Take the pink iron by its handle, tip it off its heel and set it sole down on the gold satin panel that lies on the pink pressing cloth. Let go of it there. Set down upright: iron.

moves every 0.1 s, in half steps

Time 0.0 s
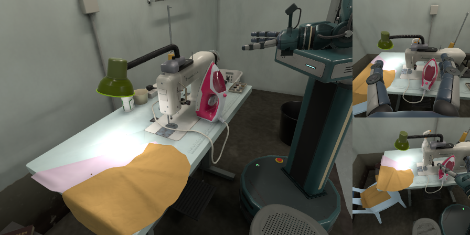C531 R552536417412509546546497589106t500437622i510562623m490562623e619479410

R499500502t500501500i500499500m500499500
R498500504497502501500t500509500i500491500m500491500
R498502504495504502500t500512500i500488500m500488500
R499506506489506506500t500511499i500489499m500489499
R499508506483508508500t500508499i500490499m500490499
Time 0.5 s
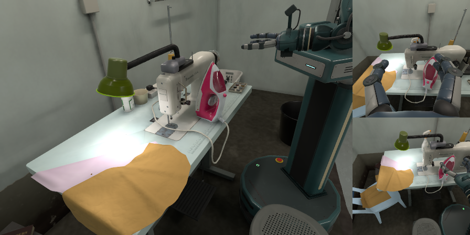C531 R552537417413509549549504587087t500449622i510550623m490550623e618480409

R497512507479512513500t500507500i500489500m500489500
R496516509474516515500t500506500i500495500m500495500
R496516509471516518500t500506500i500495500m500495500
R498518510470516520500t500503500i500499500m500499500
R499518513470516520500t500506501i500490500m500490500
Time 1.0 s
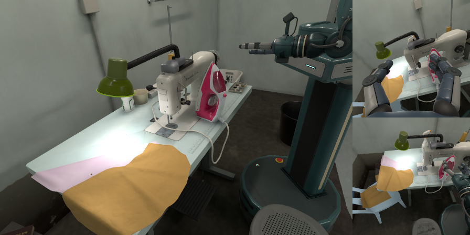C531 R552542419419509558558533575071t500457622i510541623m490541623e615484406

R497518512470516520500t500501500i500498500m500498500
R497518512470516520500t500502500i500497500m500497500
R497520512472516520500i500503500m500503500
R497520512471514522500i500502500m500502500
R497520512471514522500
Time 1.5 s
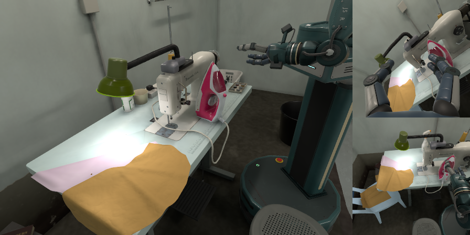C531 R551547422426511566557562553066t500459622i510539623m490539623e611488403

R499522513471514522500
R500522511471514522500
R498522510471514522500
R497524512473514523500
R497524512473514523500
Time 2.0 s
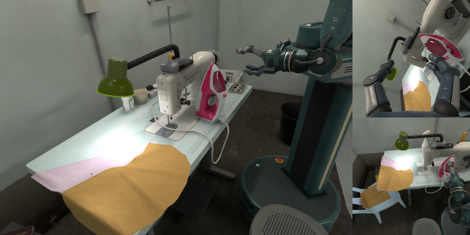C531 R551553425432514572547584527066t500459622i510539623m490539623e607492402

R497524512471514522500
R499524513470514524500
R499526513472514525500
R498526510473512523500
R498528510473512523500e482508492
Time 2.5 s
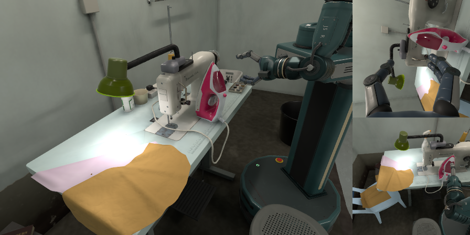C531 R550560427438520576528596498066t500459622i510539623m490539623e604497401

R499528513472514525500
R497528512472514525500
R500528511471514522500
R500530511471514522500
R500530511473514523500
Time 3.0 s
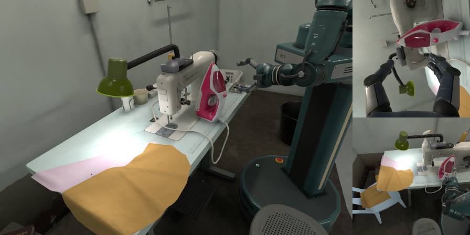C531 R550569430443526578504595471066t500459622i510539623m490539623e600500400

R500532511473514523500
R500530509471516522500
R500532509471516522500
R499532508471516522500
R499532508471514522500
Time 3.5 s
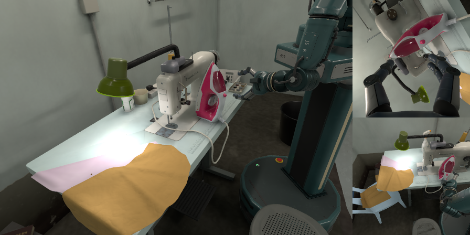C531 R550578432448535578479583448066t500459622i510539623m490539623e597504401

R501532507471516522500
R501532507472516520500e486512498
R499532506472516520500e488508502
R499532506472518520500
R501532507472518520500
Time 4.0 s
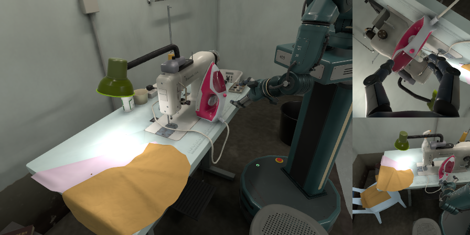C531 R550587433452545575455560435066t500459622i510539623m490539623e595507402

R500532504472518520500
R500532504472518520500
R500532504472518520500
R500530504472518519500e491504505
R499528506471520518500e487506505
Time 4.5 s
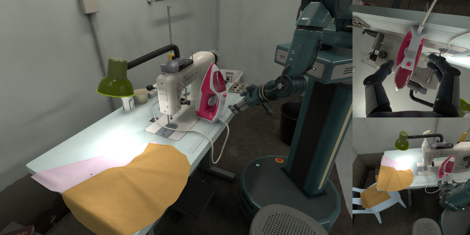C531 R550596433455555570434533432066t500459622i510539623m490539623e593510404

R498526506472520520500
R498526506472518520500
R497518507474516519500
R495508511479512517500e493496512
R495502511485508515500e491492507
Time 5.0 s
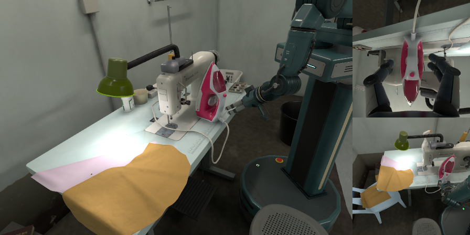C531 R549601435455563564421505439066t500459622i510539623m490539623e591511408

R494500508489506510500e499498506
R495498507
R500498504499500502500
hold
hold
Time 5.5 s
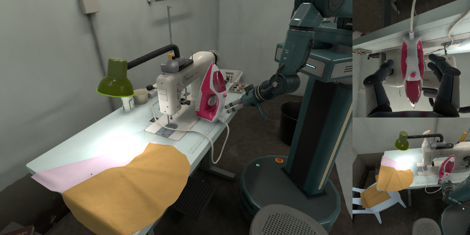C531 R549600436453563562420500440066t500459622i510539623m490539623e591510409

R499500502
hold
hold
R500498504
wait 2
R499500502t500501500i500499500m500499500
R495500507t500505500i500495500m500495500
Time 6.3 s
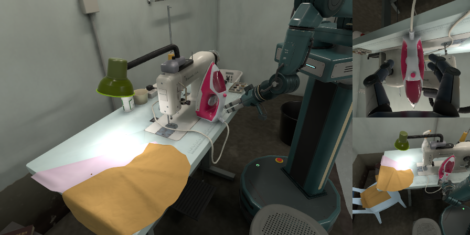C531 R548600436453563562420500440066t500459622i510539623m490539623e591510409

R491500511
R485498520i500495500m500495500
R479498528500502500500t500502500i500495500m500495500
R471498536t500503500i500495500m500495500
R469498541498502499500t500504500i500495500m500495500
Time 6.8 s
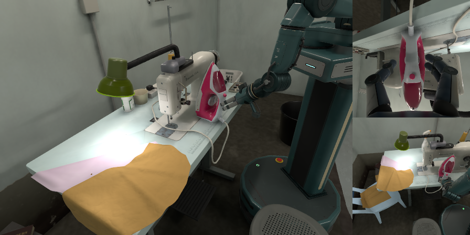C531 R543600442454563563419500441054t500464623i510532623m490532623e587510413

R473498538t500504500i500495500m500495500
R477498534t500505500i500495500m500495500
R483498523t500505500i500495500m500495500
R491498516t500505500i500495500m500495500
R496498509t500505500i500495500m500495500
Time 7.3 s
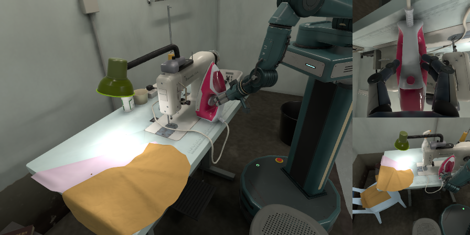C531 R538600449455563563419500441040t500471623i510526623m490526623e583510419

Rt500505500i500495500m500495500
Rt500506500i500495500m500495500
Rt500506500i500495500m500495500
Rt500503500i500499500m500495500
Rt500502499i500498499m500499499
Rt500515495i500488497m500490497
Rt500528487i500478492m500480492
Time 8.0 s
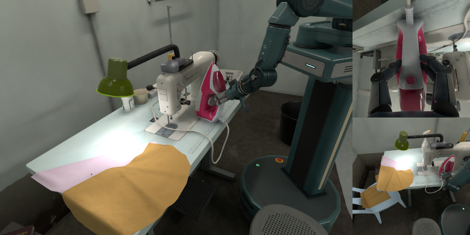C531 R538600449455563563419500441029t500477622i510521623m490519623e583510419

Rt500535480i500472487m500473487
Rt500534481i500472487m500474488
Ri500471487
R503496499498502499500
R503492497494504498500
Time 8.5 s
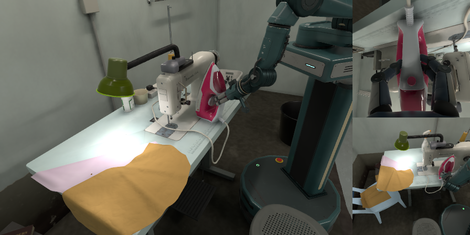C531 R538600449456564562418500442025t500479621i510521623m490517622e583510419

R503486497492506494500
R502482496488512493500
R499480497484520491500
R493478495481524489500
R490476493481528489500
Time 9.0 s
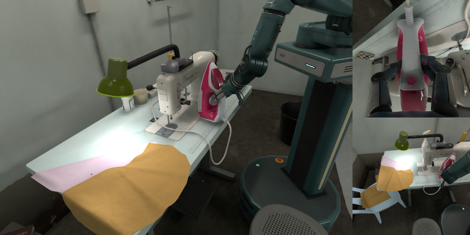C531 R537596447471576558410499456025t500480621i510520623m490516622e580502420

R487478494482532490500
R484482497482534492500
R482484501483534495500
R483486504482534497500
R485488504481534498500
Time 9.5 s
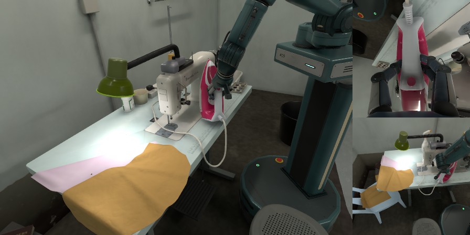C531 R533593446493587549401500486025t500479621i510520623m490517622e572497424

R486488507483534499500
R485488509483534499500
R485488509482534501500
R487490510483534504500
R489490510483534504500
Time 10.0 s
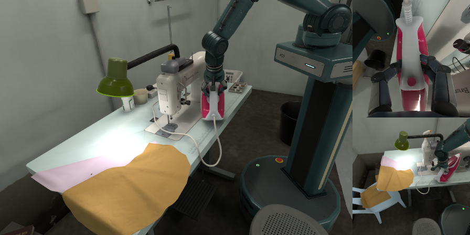C531 R529591448506594535401500517025t500479621i510520623m490517623e566496431

R489492510481532503500
R491492511481532505500
R493492510481532509500
R496492509480530511500
R498492506478528510500
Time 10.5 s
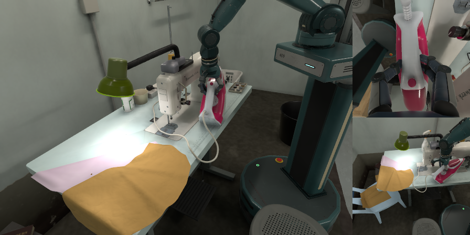C531 R527590449507599514411500545025t500479621i510520622m490517623e564494439

R496492498475522513500
R496488489471516516500
R490478474470508520500e521488511
R482470455470502520500
R471464435470500520500
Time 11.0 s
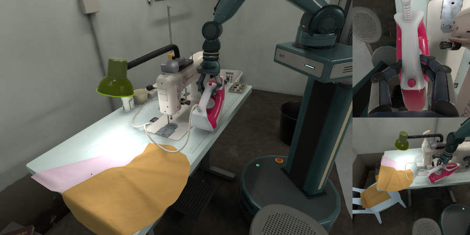C531 R523586441491599486415500553025t500480621i510520623m490517623e568490443

R462462422470500520500
R452466416470504520500
R446472413472508519500
R442482414476512516500
R439490415480514515500
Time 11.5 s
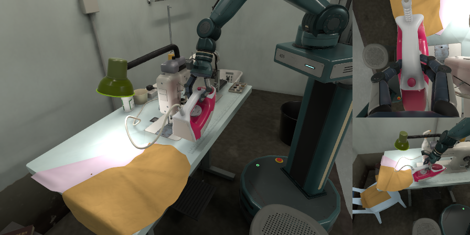C531 R508581417474590464419500559025t500480621i510520623m490516623e568492438

R434496417483516514500
R430502420483518514500
R426508424485518513500
R424514430488516512500
R423516436489512510500
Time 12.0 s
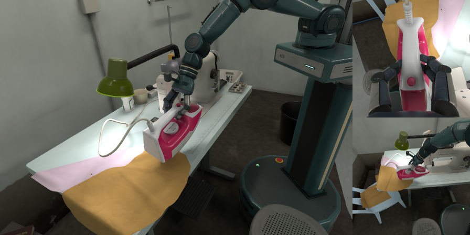C531 R488585396459581459429501571024t500480621i510520623m490516622e559504429

R424518443491510511500
R432516455493506510500
R445512465495502507500
R463504480496502505500
R479498489
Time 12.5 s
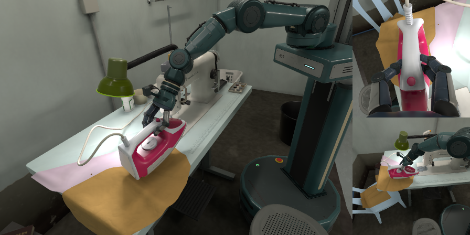C531 R472590386454577457432501574024t500480621i510521623m490515622e549518426

R493494497t500532483i500470487
hold
R503492503
hold
hold
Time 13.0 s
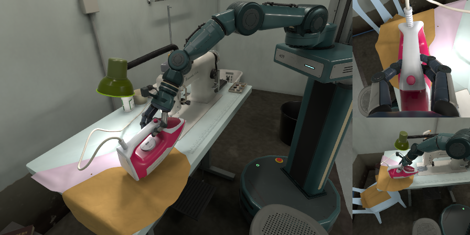C531 R471590386453577457432501574023t500480621i510521623m490514622e548520426

R504496502498498504500
R502500501
R501510498495500507500
R499520497494500508500i500469486m500479490
R500528496491498511500
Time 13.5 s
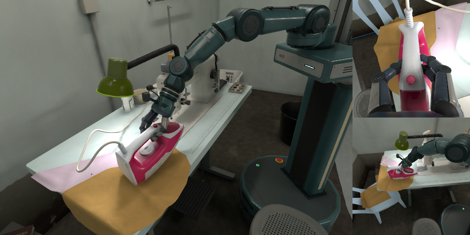C531 R470595384450573453432500573023t500480621i510521623m490514622e548524425

R502530496490498513500
R503530499491500511500
R503526499492500509500
R503522503494500508500
R506514502495500507500
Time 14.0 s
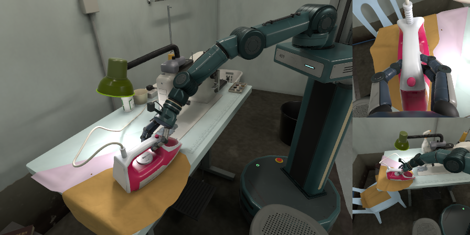C531 R470603383444565448432500573023t500480621i510521623m490514622e551538425

hold
R504500502
hold
hold
Rt500530485i500470487m500480490
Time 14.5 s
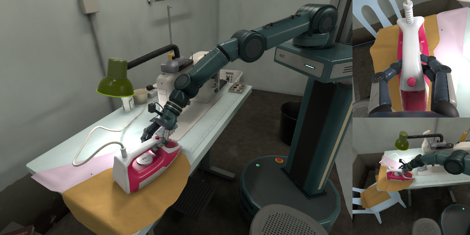C531 R470603383444564447432500573023t500480621i510521623m490514622e552541425

R502502501t500515494i500485495m500490496
Rt500499500i500500501m500500501
R503500503t500498500i500501500m500501500
Rt500497500i500502500m500502499
Rt500497500i500503499m500503499
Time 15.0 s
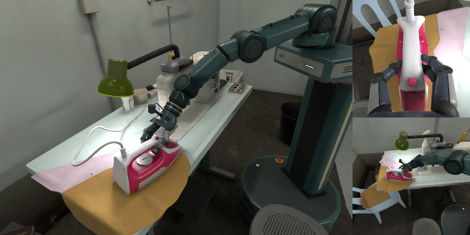C531 R470604383444564447432500573029t500477621i510524623m490517623e552541425

Rt500491501i500508500m500513500
R505490504t500483501i500518500m500525500
R506480507t500480501i500519500m500530499e505488498
R509464508i500513500m500519500e511478496
R512450512m500507500
